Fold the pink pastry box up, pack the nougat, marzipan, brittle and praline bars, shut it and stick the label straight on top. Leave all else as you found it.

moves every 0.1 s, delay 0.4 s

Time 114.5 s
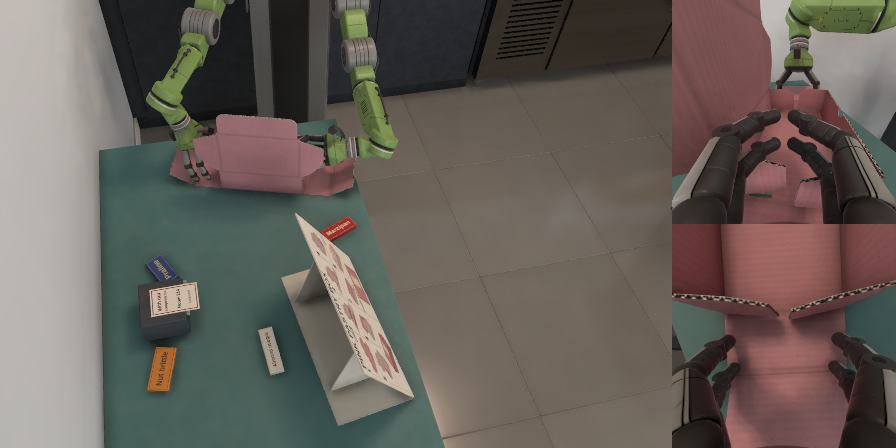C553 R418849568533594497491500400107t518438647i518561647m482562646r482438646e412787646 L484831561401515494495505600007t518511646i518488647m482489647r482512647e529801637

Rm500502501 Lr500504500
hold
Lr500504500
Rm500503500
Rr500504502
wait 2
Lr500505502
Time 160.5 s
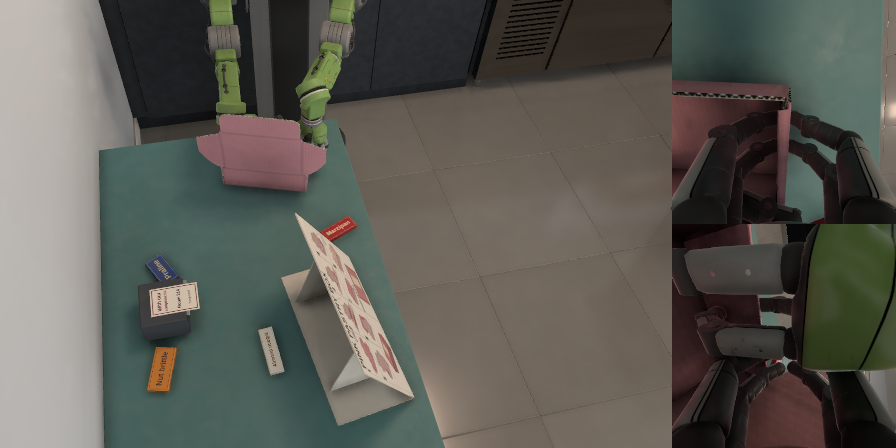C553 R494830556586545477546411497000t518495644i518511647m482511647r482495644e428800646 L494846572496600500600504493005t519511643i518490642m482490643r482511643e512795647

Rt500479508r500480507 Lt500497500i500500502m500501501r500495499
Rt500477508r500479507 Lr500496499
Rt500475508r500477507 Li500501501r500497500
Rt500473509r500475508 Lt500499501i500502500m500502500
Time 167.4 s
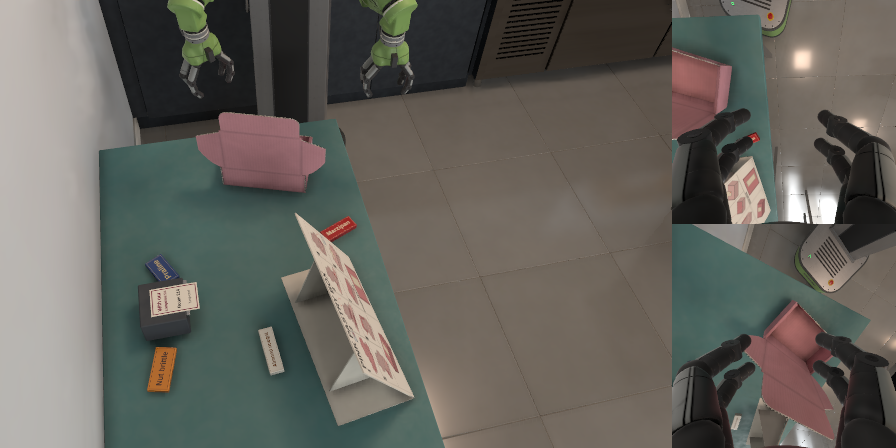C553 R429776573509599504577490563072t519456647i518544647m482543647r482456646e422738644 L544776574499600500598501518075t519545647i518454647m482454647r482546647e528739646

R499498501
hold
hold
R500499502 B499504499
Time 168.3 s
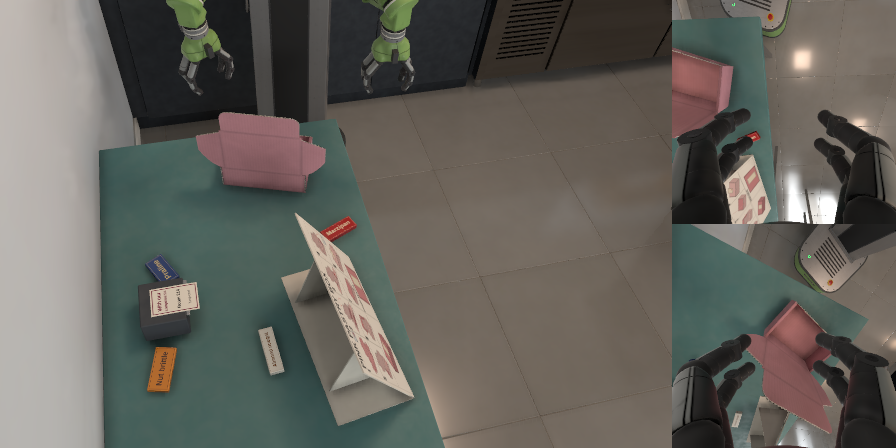C553 R429774573509599504577490563072t519456647i518544647m482543647r482456646e422735645 L544774574499600500598501517075t519545647i518454647m482454647r482546647e528735646

B499545492
B499550491
B498555491
B498558490
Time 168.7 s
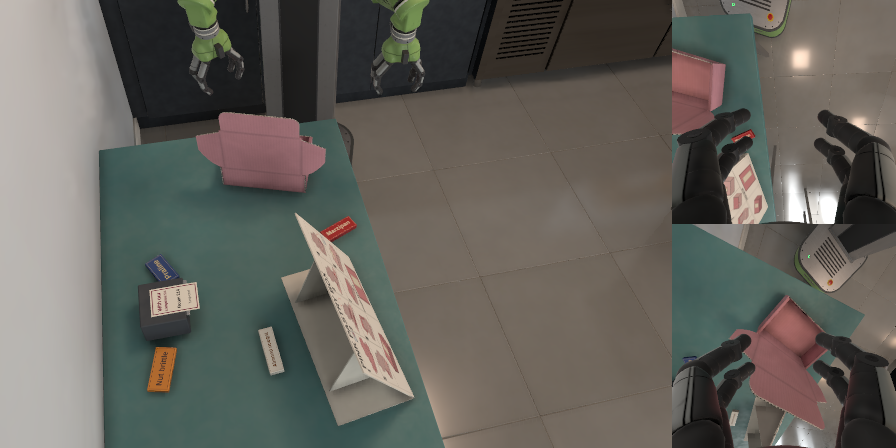C553 R437774573510599504578490562072t519456647i518544647m482543647r482456646e432735645 L553773573500600500599500516075t519545647i518454647m482454647r482546647e538735645

B498560490
B498561490
B498562489
B498562489
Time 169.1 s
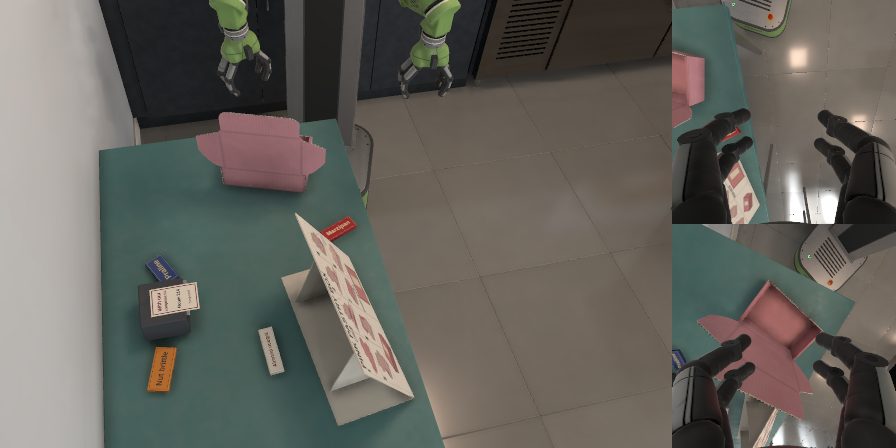C553 R456774573509599504580490560072t519456647i518544647m482543647r482456646e452735645 L571774570500600500599500514075t519545647i518454647m482454647r482546647e558735642

B498560490
L499499501 B499556491
B499553491
B499548491
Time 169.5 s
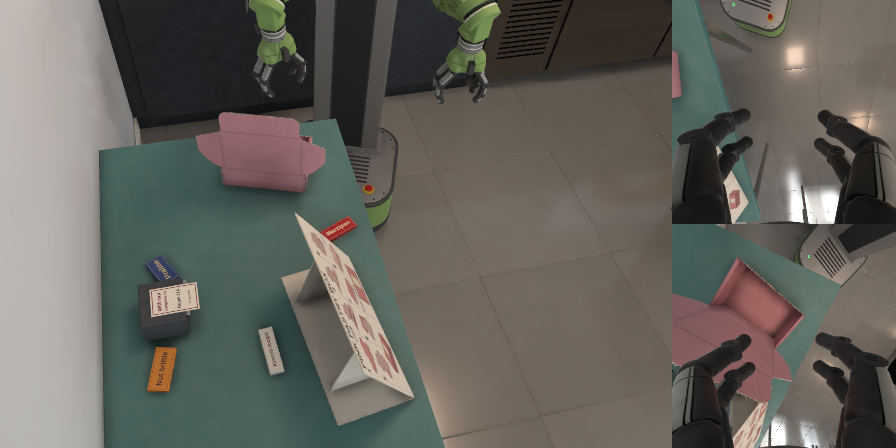C553 R479774572509599504581490557072t519456647i518544647m482543647r482456646e477735644 L594774565499600500599501511075t519545647i518454647m482454647r482546647e582735638

B498543492
B499538494
B499531495
B499523496
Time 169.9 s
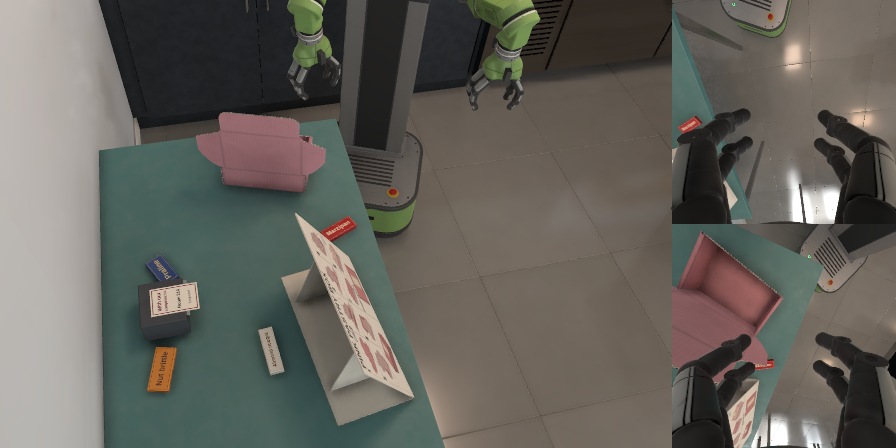C553 R500774571509600503583490555072t519456647i518544647m482543647r482456646e500735642 L615774560499600500600501508075t519545647i518454647m482454647r482546647e605735633

B499516497
B500508498
B502504499
B508505498
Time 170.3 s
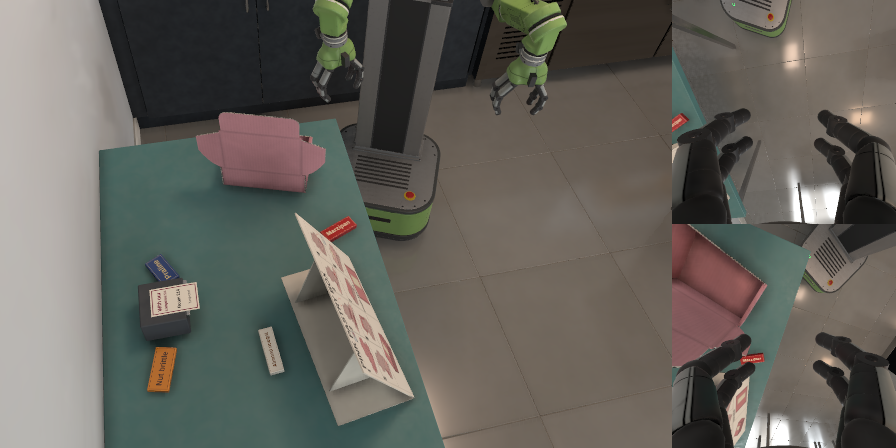C553 R514774569509600503584490553072t519456647i518544647m482543647r482456646e515735641 L629774557499600500600501506075t519545647i518454647m482454647r482546647e620735630

B516511496
B523517494
B530523493
B537528491
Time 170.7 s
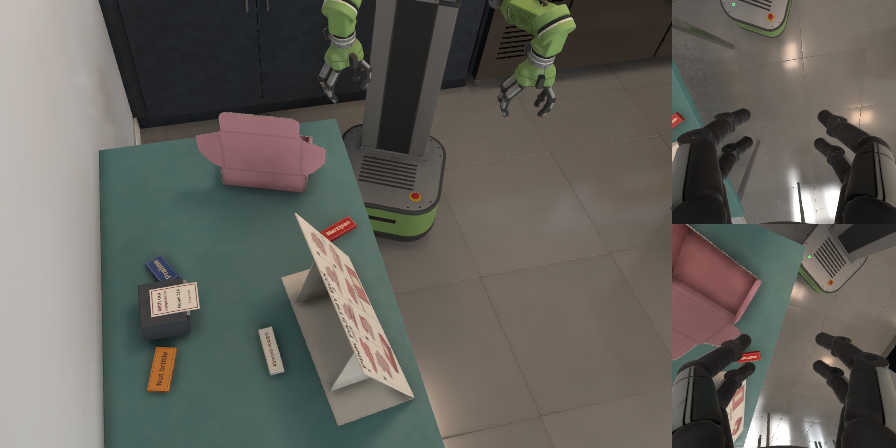C553 R517774569509600503584490553072t519456647i518544647m482543647r482456646e519735640 L632774555499600500600501505075t519545647i518454647m482454647r482546647e624735629

B543532490
B546535488
B550537487
B552538487
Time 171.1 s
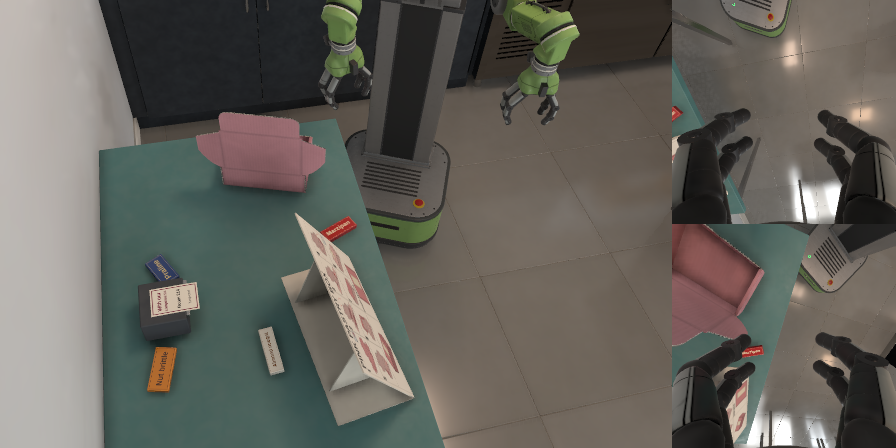C553 R519774560510599503585490551072t519456647i518544647m482543647r482456646e523735630 L633773545500600499600500503075t519545647i518454647m482454647r482546647e628735617

B553539487
B552539487
B551538487
B549536488
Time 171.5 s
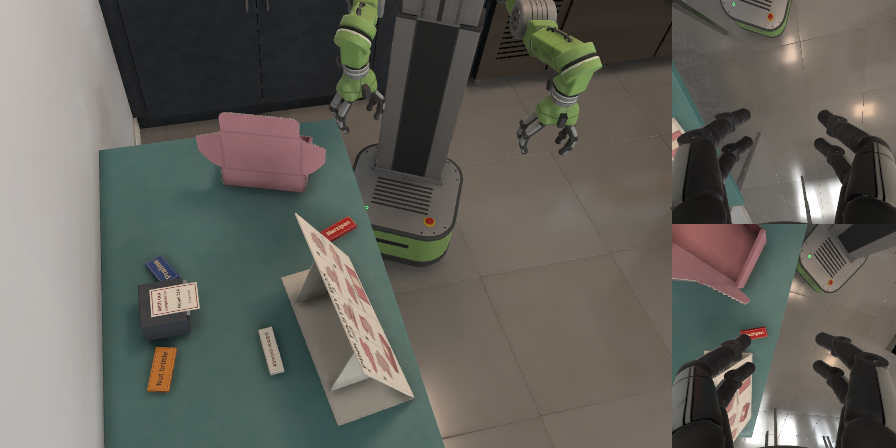C553 R526774539510599503587490548072t519456647i518544647m482543647r482456646e531735610 L639774519499600500600501500075t519545647i518454647m482454647r482546647e636735593

B545533489
B540529490
B534525491
B527521493
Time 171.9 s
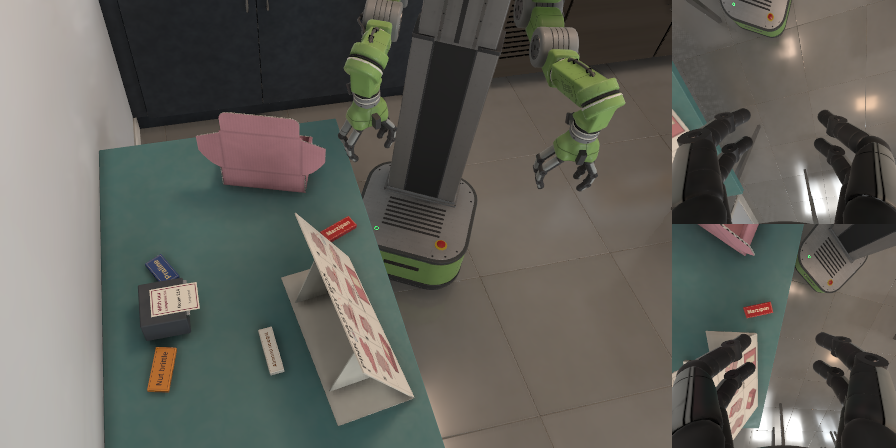C553 R531774515510599502589490545072t519456647i518544647m482543647r482456646e540735586 L644774491499600500600501496075t519545647i518454647m482454647r482546647e643735565

B520515495
B513510497
B506504499
B504500499
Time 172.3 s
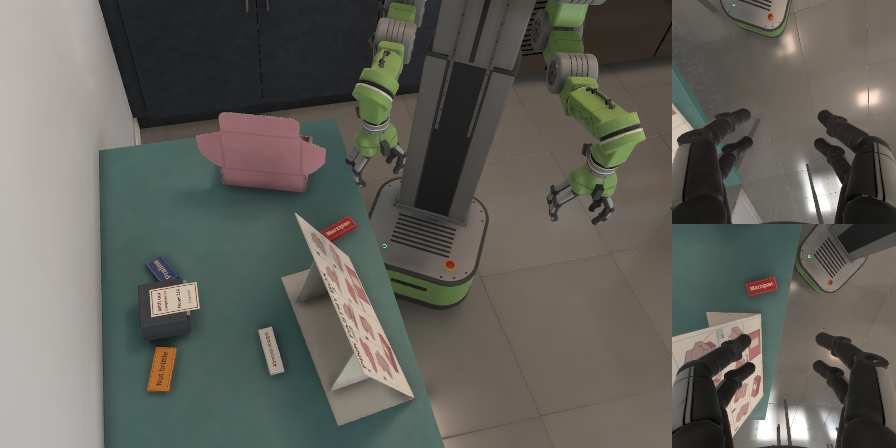C553 R535774496510600502590490542072t519456647i518544647m482543647r482456646e545735567 L647774468499600500600501493075t519545647i518454647m482454647r482546647e648735543

B509498498
B516498496
B523498495
B530497494
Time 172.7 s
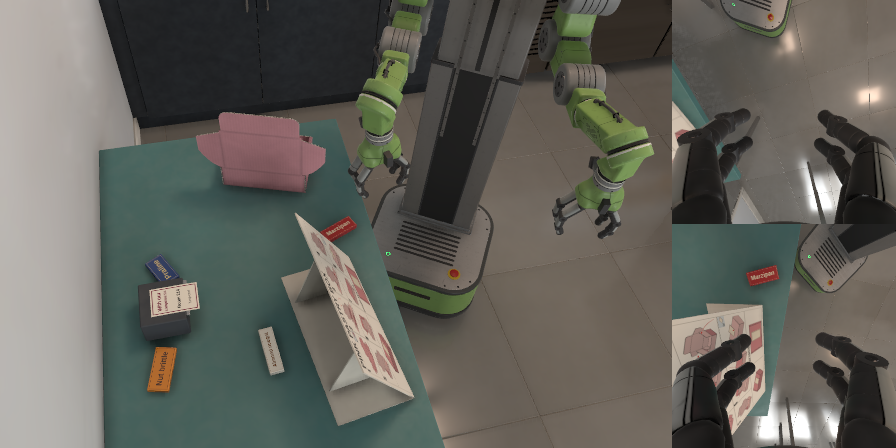C553 R536774489510600502591490541072t519456647i518544647m482543647r482456646e547735561 L648774461499600500600501492075t519545647i518454647m482454647r482546647e650735535

B536496493
B541495492
B545495490
B548494489
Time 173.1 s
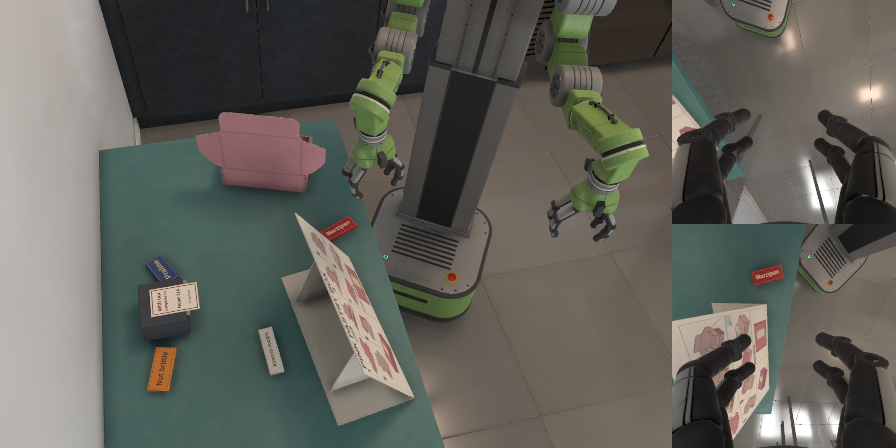C553 R532773486510600501591491540072t519456647i518544647m482543647r482456646e544735555 L643773457499600500600501491075t519545647i518454647m482454647r482546647e647735528

B550494489
B552494489
B552494489
B553494489
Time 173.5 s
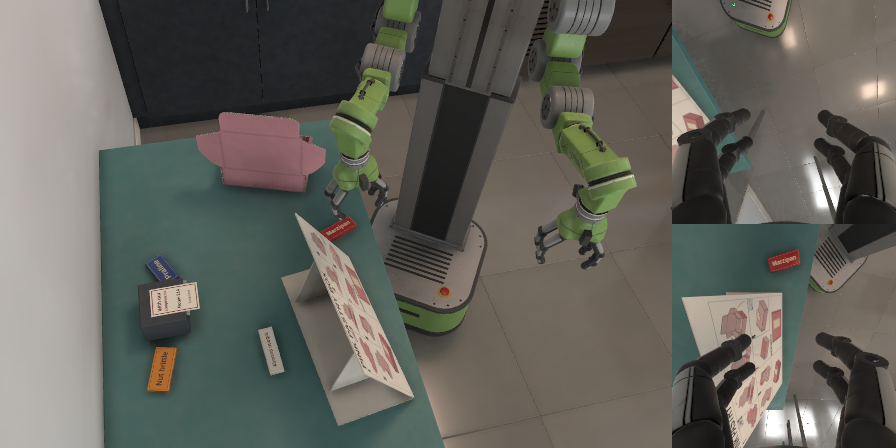C553 R521774471510600501592490538072t519456647i518544647m482543647r482456646e535735541 L632774438499600500599501488075t519545647i518454647m482454647r482546647e637735512

B552494489
B550494489
B547494490
B543495491
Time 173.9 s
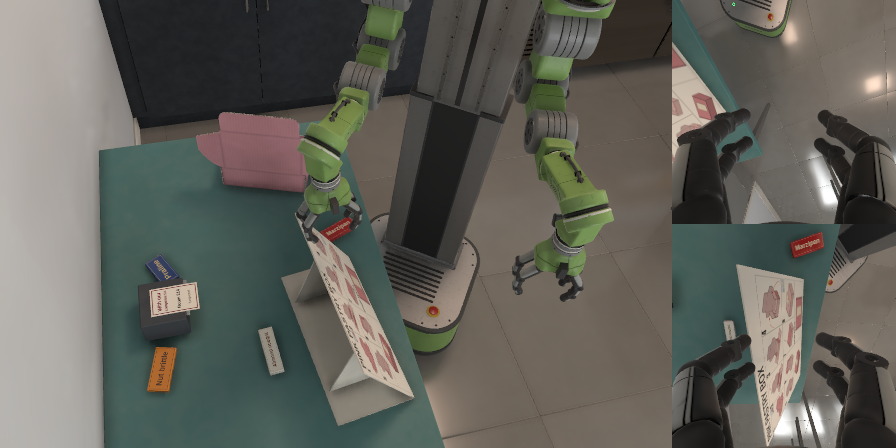C553 R507774454510599501593490535072t519456647i518544647m482543647r482456646e523735524 L616774418499600500599501485075t519545647i518454647m482454647r482546647e624735491

B538496492
B533496493
B527497494
B521498495
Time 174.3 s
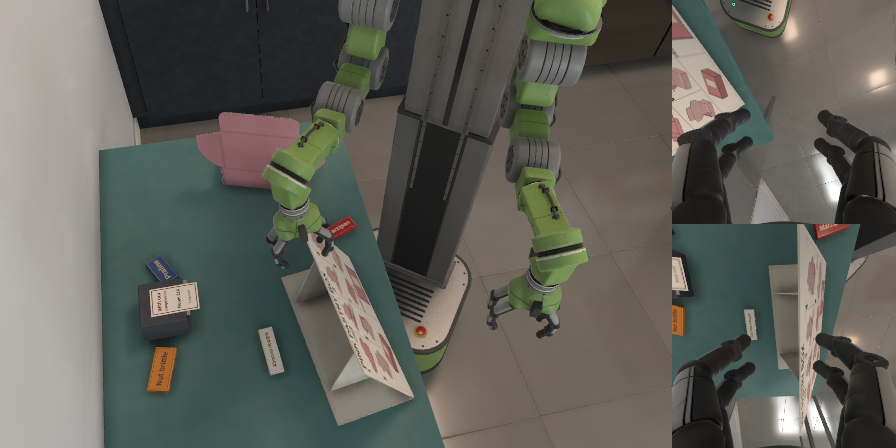C553 R492774437510599501594490532072t519456647i518544647m482543647r482456646e511735507 L600774398499600500598501482075t519545647i518454647m482454647r482546647e610735471

B514498497
B507499499
hold
hold
